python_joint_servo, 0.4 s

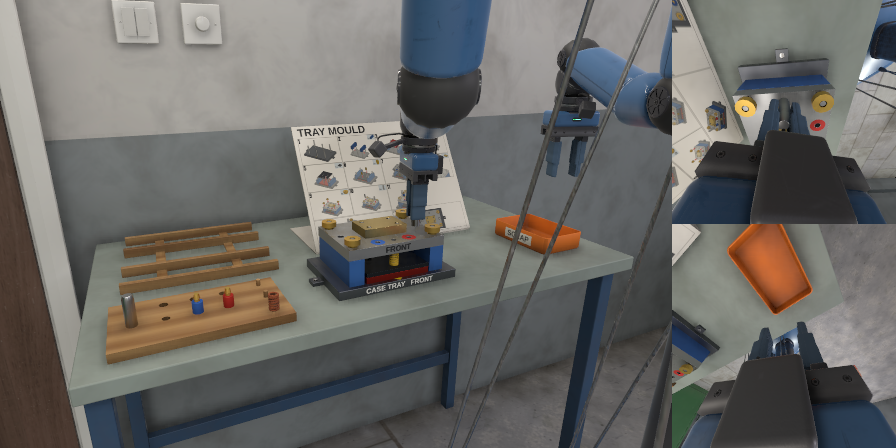R joints 28 -6 114 0 -108 0, 354 -362 184, 0 0 -100, -46 -89 0, 37. L joints -36 16 76 0 -92 -75, 447 -47 117, 0 0 -100, -93 36 0, 17. Torso joints 843. Base. Camera -254 520 384, 83 -46 -31, -48 -88 -1
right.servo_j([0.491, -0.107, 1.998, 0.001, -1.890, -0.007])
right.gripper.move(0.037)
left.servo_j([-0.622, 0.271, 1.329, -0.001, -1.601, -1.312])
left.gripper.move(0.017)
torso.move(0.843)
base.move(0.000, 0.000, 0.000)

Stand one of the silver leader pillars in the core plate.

left.servo_j([-0.622, 0.270, 1.334, -0.002, -1.604, -1.309])
left.gripper.move(0.032)
